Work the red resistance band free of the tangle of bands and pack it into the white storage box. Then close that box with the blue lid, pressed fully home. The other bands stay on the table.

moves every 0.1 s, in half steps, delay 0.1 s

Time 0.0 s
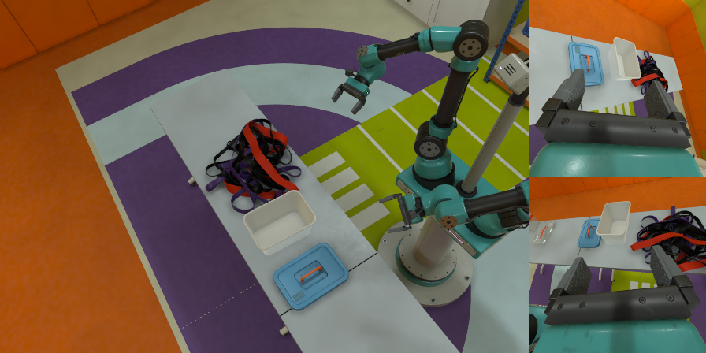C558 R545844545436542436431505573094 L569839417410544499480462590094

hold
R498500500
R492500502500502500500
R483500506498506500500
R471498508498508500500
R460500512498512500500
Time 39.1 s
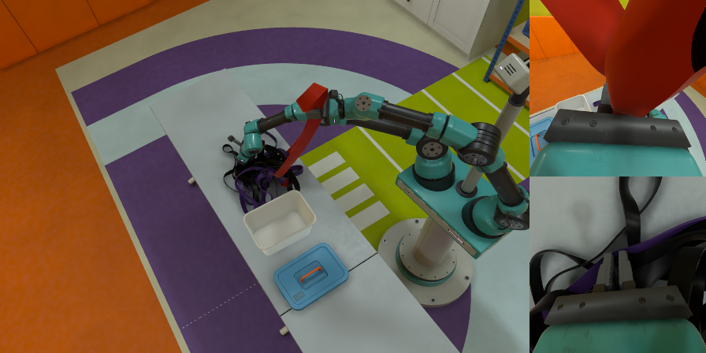C558 R424949560457588519541500591008 L507794498401514509510500600012

L507440494501500504500
L509434492501500504500
L511430492499500506500
L509430494499500506500
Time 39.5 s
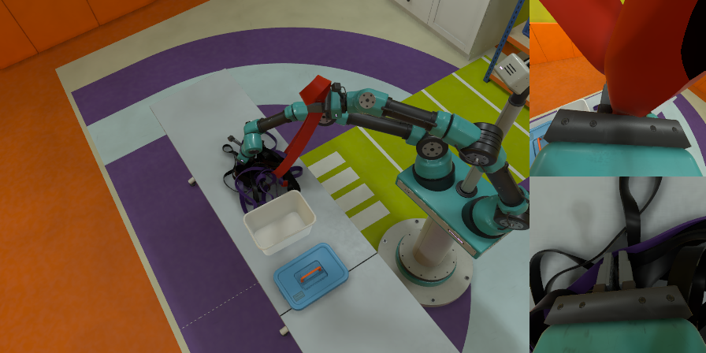C558 R424949560457588519541500591008 L508782496401510509509500600012

L509432494501500506500
L509432492501500506500
L509430492501500506500
L509432494501500504500
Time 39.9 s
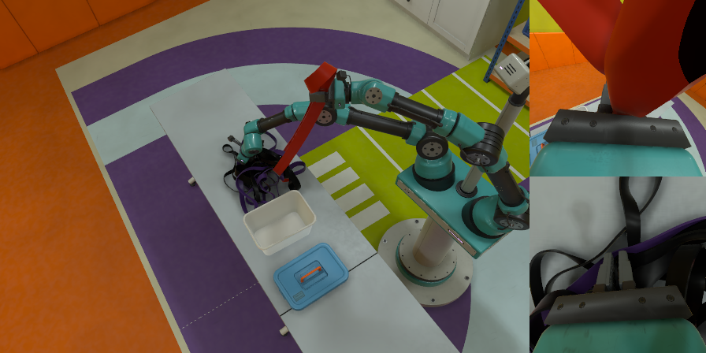C558 R424949560457588519541500591008 L510768495401506509509500600012

L509438494501500504500
L509446494501500504500
L505466497
hold
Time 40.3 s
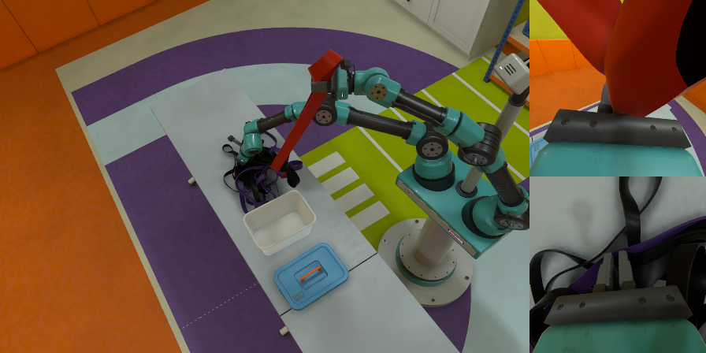C558 R424949560457588519541500591008 L512755494400502508508499600012

hold
hold
hold
hold
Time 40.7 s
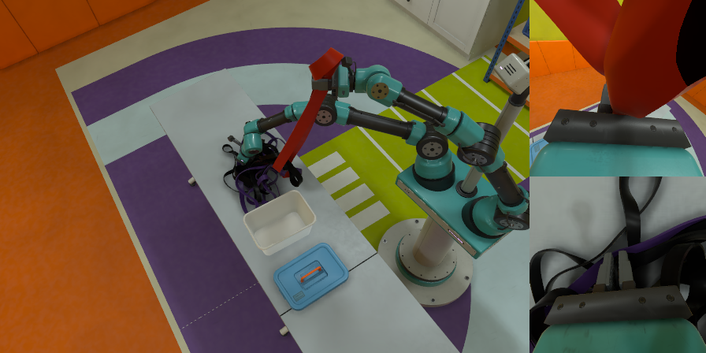C558 R424949560457588519541500591008 L512753494400502508508499600012

hold
hold
hold
hold
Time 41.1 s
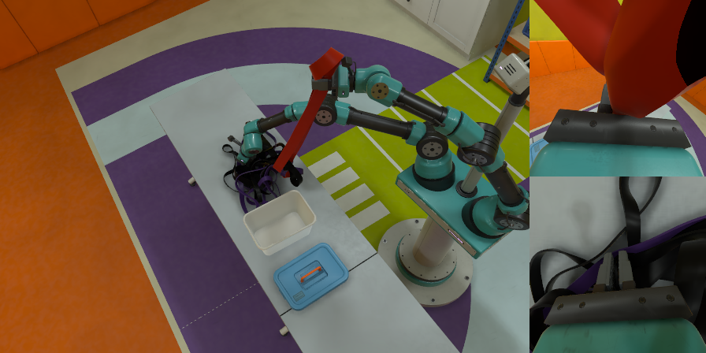C558 R424949560457588519541500591008 L512753494400502508508499600012

hold
hold
hold
hold
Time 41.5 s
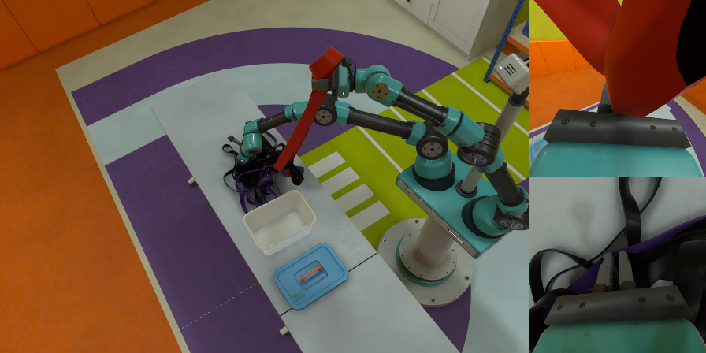C558 R424949560457588519541500591008 L512753494400502508508499600012

hold
hold
hold
hold
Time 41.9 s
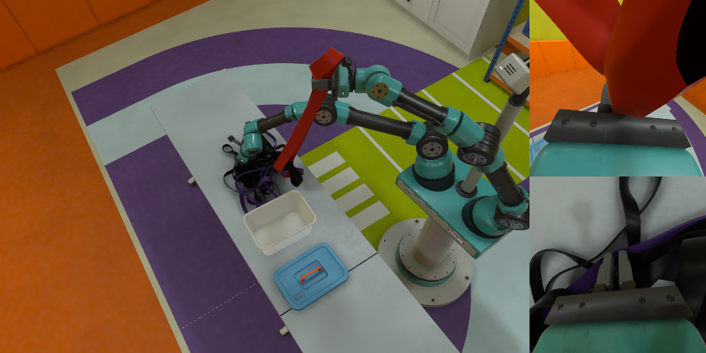C558 R424949560457588519541500591008 L512753494400502508508499600012

hold
hold
hold
hold
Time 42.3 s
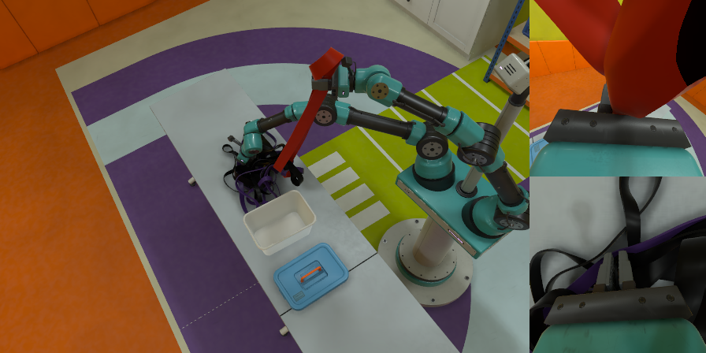C558 R424949560457588519541500591008 L512753494400502508508499600012

L507482493498500500500
L513464485498500502500
L518454480501498504500
L518452480501498504500
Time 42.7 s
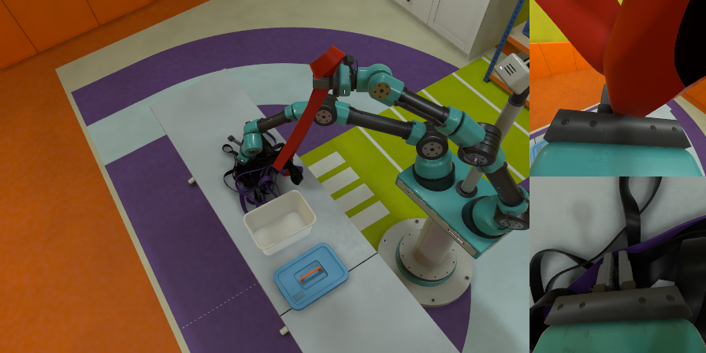C558 R424949560457588519541500591008 L513750492400501508508500600012

L520448479501498504500
L520446479501498504500
L520446479499498504500
L520448479499498504500
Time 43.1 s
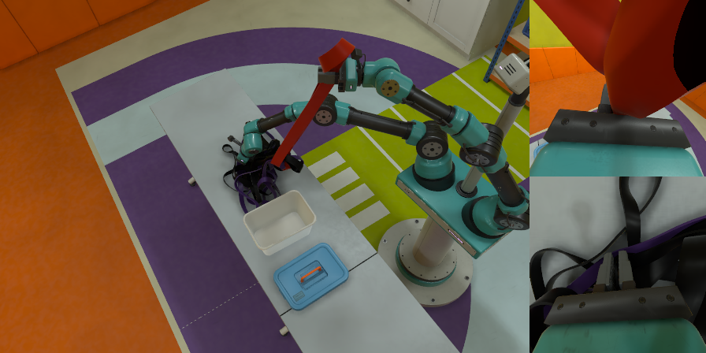C558 R424949560457588519541500591008 L517740488400497506506500600012

L520448479501498504500
L520450479501498504500
L516454480501498504500
L517452482501498506500
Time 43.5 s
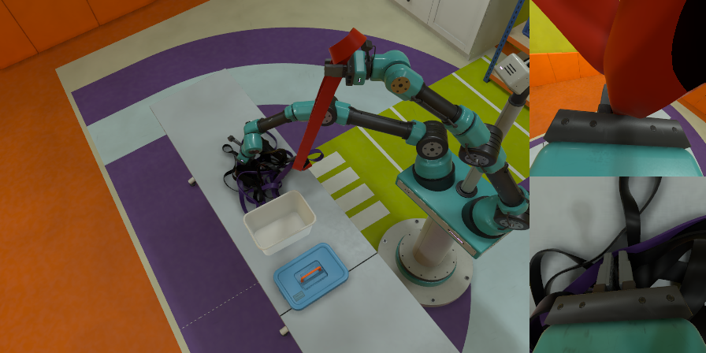C558 R424949560457588519541500591008 L522729484400494505505500600012

L515456483499498506500
L512464487
L505480493
L500492498500500502500
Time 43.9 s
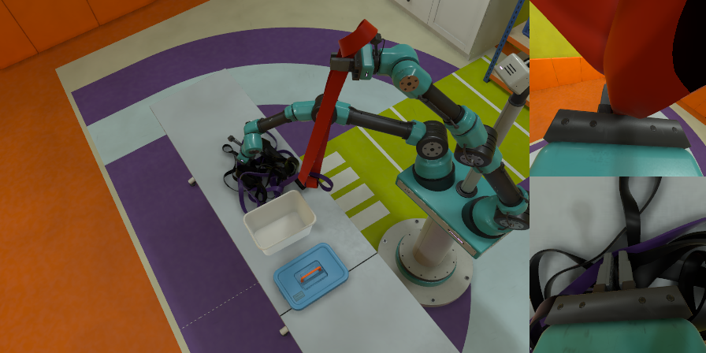C558 R424949560456588519541500591008 L525720480400491503503500600012

hold
hold
hold
hold
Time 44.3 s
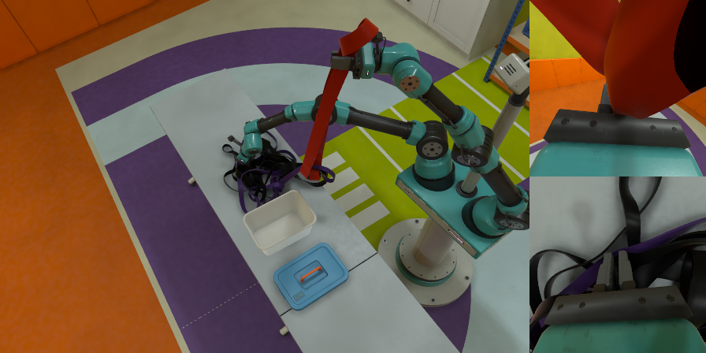C558 R424949560456588519541500591008 L525719480401490503503500600012

hold
hold
hold
hold
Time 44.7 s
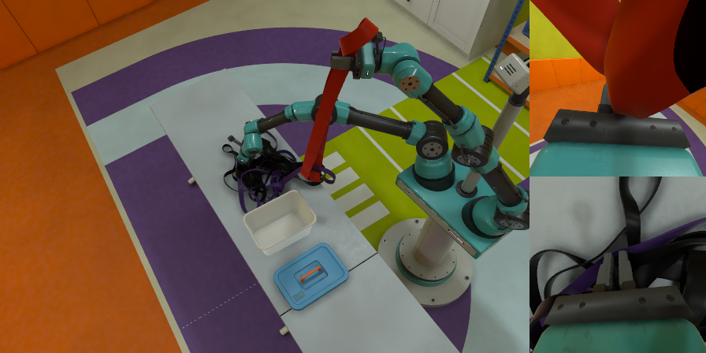C558 R424949560456588519541500591008 L525719480401490503503500600012

hold
hold
hold
hold
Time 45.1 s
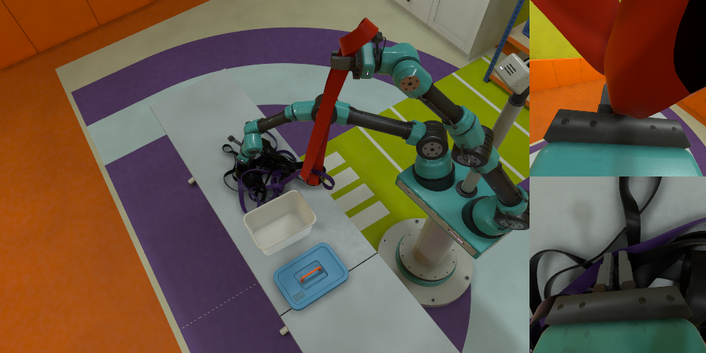C558 R424949560456588519541500591008 L525719480401490503503500600012

hold
hold
hold
hold
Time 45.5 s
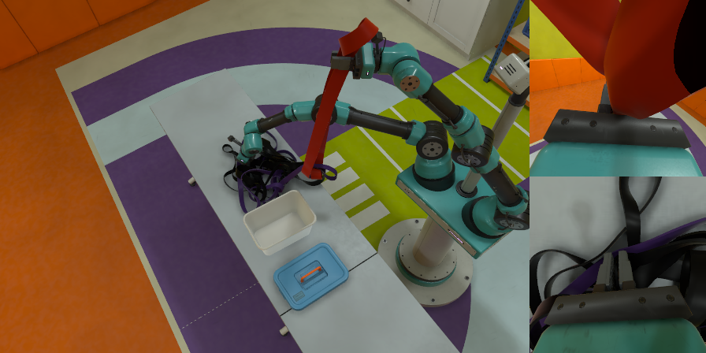C558 R424949560456588519541500591008 L525719480401490503503500600012

hold
hold
hold
hold
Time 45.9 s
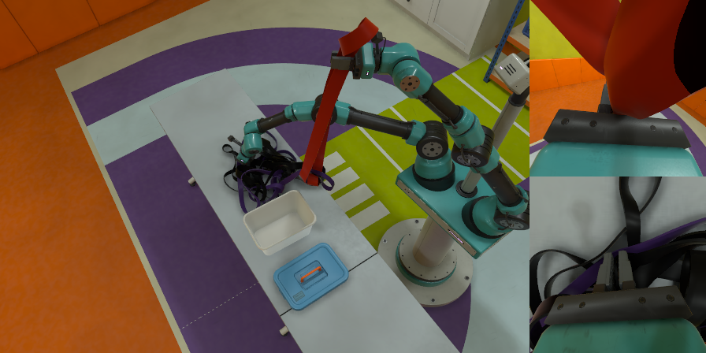C558 R424949560456588519541500591008 L525719480401490503503500600012

hold
hold
hold
hold
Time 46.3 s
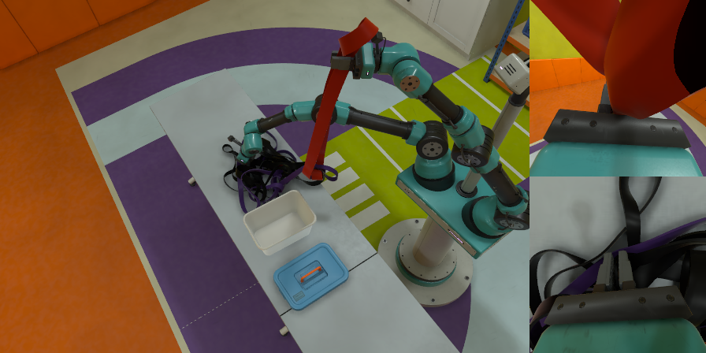C558 R424949560456588519541500591008 L525719480401490503503500600012

hold
hold
hold
hold
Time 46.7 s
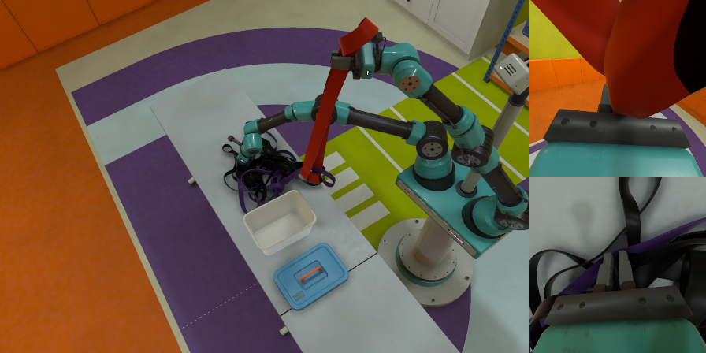C558 R424949560456588519541500591008 L525719480401490503503500600012

hold
hold
hold
hold
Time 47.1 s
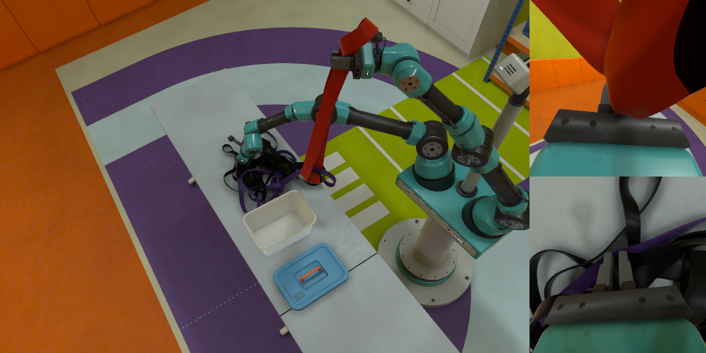C558 R424949560456588519541500591008 L525719480401490503503500600012

hold
hold
hold
hold
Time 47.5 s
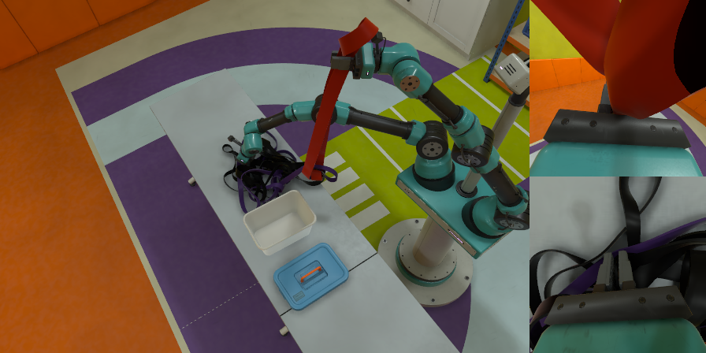C558 R424949560456588519541500591008 L525719480401490503503500600012

hold
hold
hold
hold
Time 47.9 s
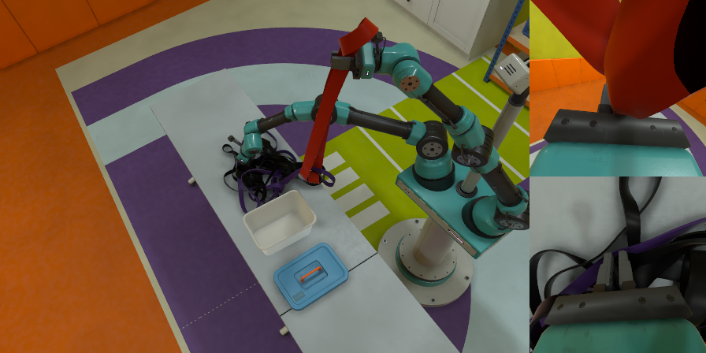C558 R424949560456588519541500591008 L525719480401490503503500600012

hold
hold
hold
hold
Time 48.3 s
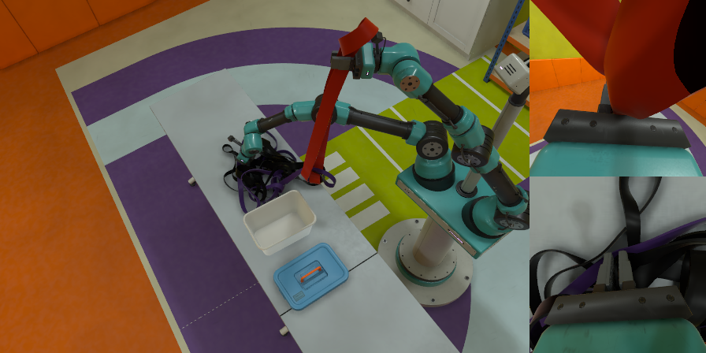C558 R424949560456588519541500591008 L525719480401490503503500600012

hold
hold
hold
hold
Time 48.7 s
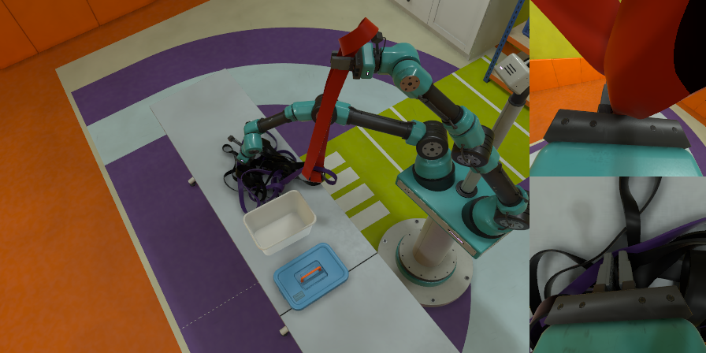C558 R424949560456588519541500591008 L525719480401490503503500600012

hold
hold
R500500500500500500537
hold
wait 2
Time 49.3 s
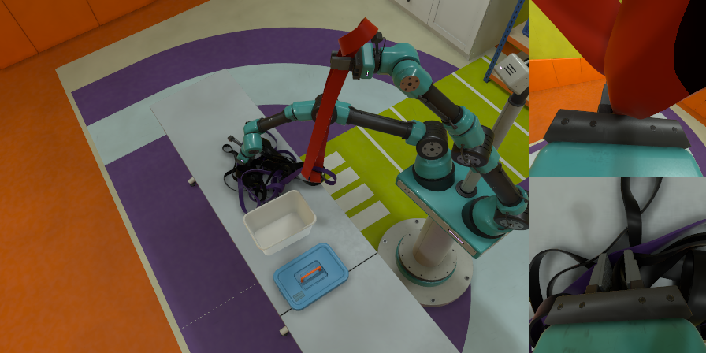C558 R423949560456588519541500591026 L525719480401490503503500600012

R501506504 L502498500
hold
hold
hold
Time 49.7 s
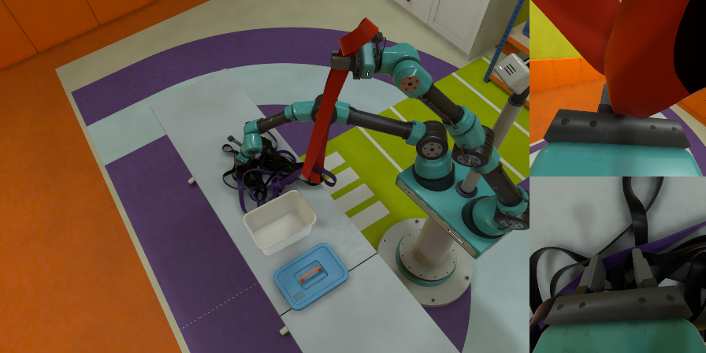C558 R423949560456588519541500591044 L525719480401490503503500600012

R503502504
R508494500500500498500
R512482498
R513460493 L500498500
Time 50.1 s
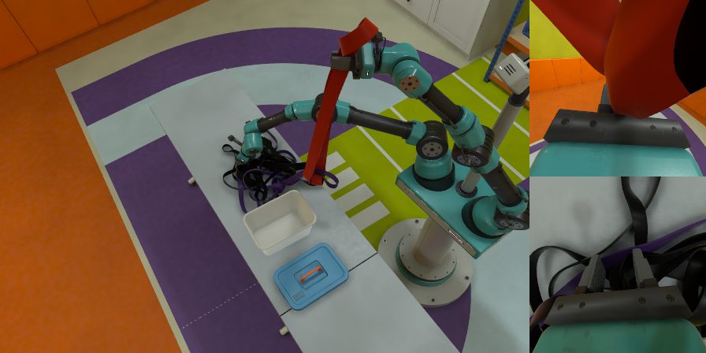C558 R425948560457588519541500591045 L525719480401490503503500600012

R515444493
R515436493
R518436490500500500525
R523436483500500498500
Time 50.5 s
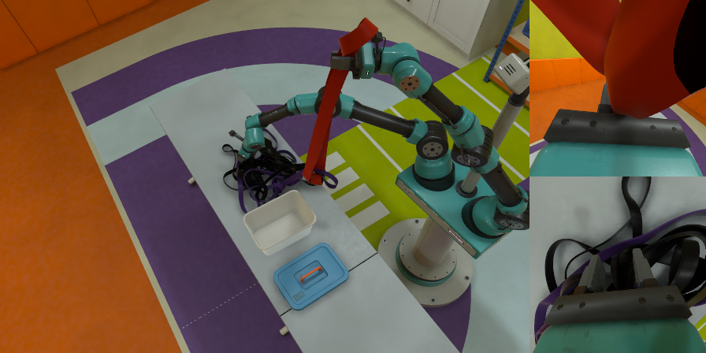C558 R428936558457588519541500591045 L525719480401490503503500600012

R530432475497500495500
R540430465496502491500
R548424455493504487500
R554426446493506485500
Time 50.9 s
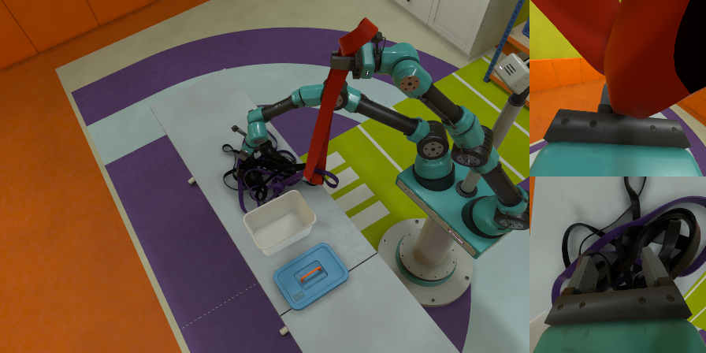C558 R435920552461590518542500591070 L525719480401491503503500600012

R559434441495504485500
R563452428496498482500
R565472419498492480500
R566492413500490480500
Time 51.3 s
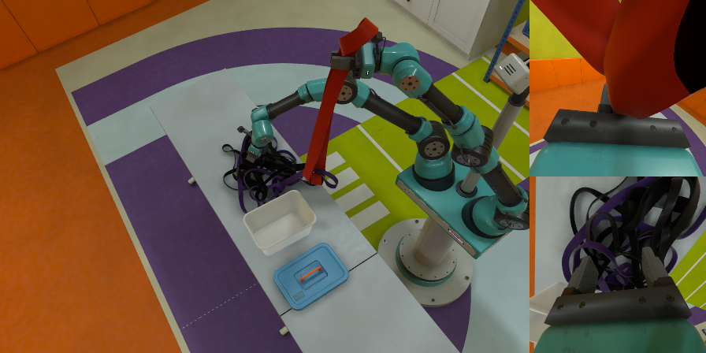C558 R449908537472595515543498591070 L525719480401491503503500600012

R561506418500490480500
R549508433499490484500
R533506454500494490500
R517504476501496494500
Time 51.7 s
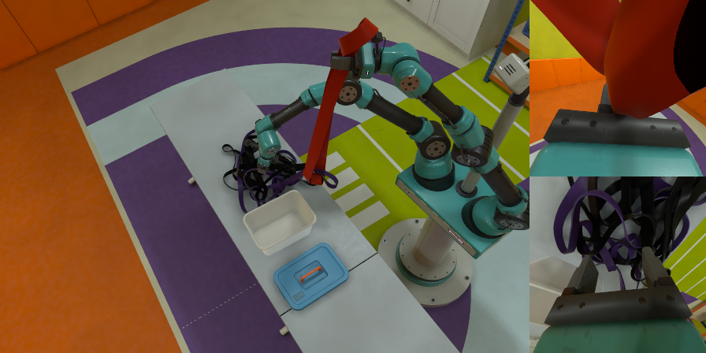C558 R461908521483598513535494593070 L525719480401490503503500600012

hold
hold
hold
R507522494500500500508
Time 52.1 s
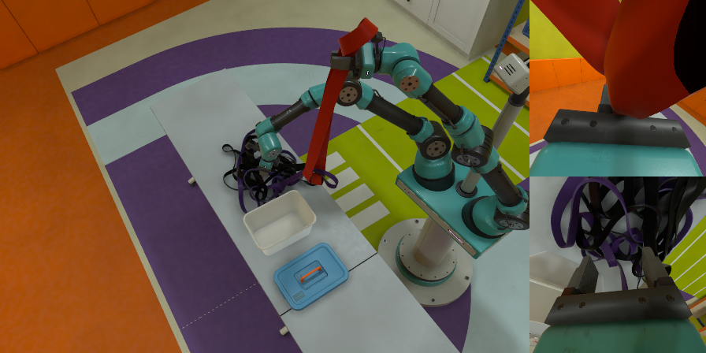C558 R462908520485598513534493594070 L525719480401490503503500600012

R518546486
R525570481
R530584477
R525582481
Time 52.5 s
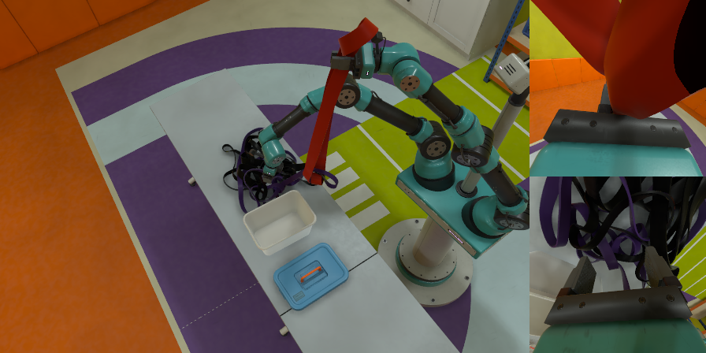C558 R466920516484598513534493594078 L525719480401490503503500600012

R516568489
R509558494
R505554497
R502552498
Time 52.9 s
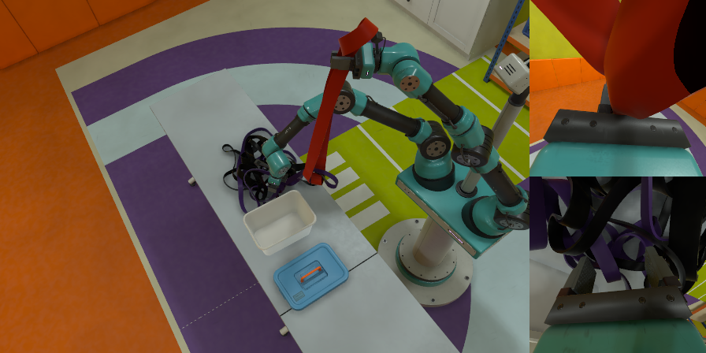C558 R469935514484598513534493594078 L525719480401490503503500600012

R500552500
R500548500
R500542500
R500530500
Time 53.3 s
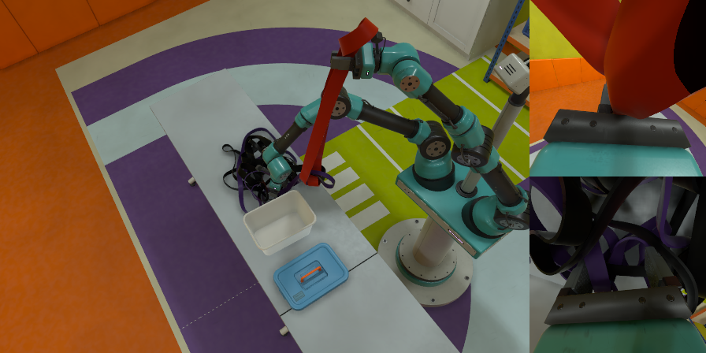C558 R469945514484598513534493594078 L525719480401490503503500600012

R502514502500500500490
R502510502500500500490
R502510502500500500490
R502510502500498498490
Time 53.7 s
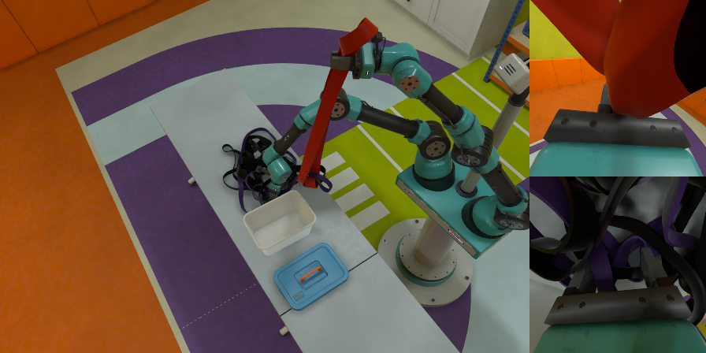C558 R469947514484598513535493593064 L525719480401490503503500600012

R502508502500498498490
R502508502500500500490
R502506502500500500490
R502506502502500500490
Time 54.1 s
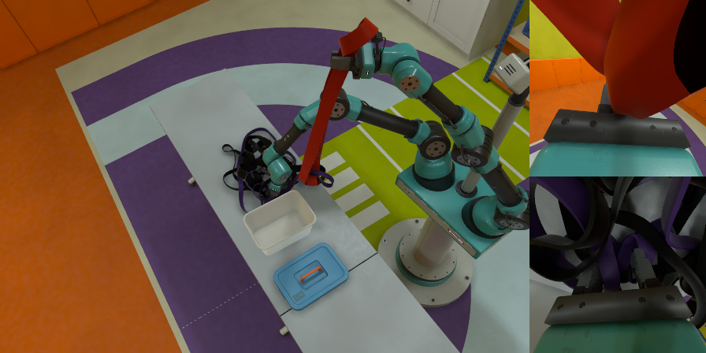C558 R469947514484598512535494594046 L525719480401490503503500600012

R502506502502500500490
R500506502500500498490
R500506502500500498490
R500506502500500500490
